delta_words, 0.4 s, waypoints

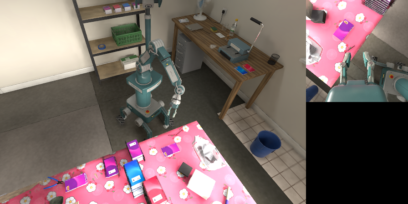R 142 1039 770, -29 79 -54, -88 0 47, 30. Base. Camera 1990, 0 76 65, 100 -1 0

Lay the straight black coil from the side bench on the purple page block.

R right 0 tipaway 0 B507531530
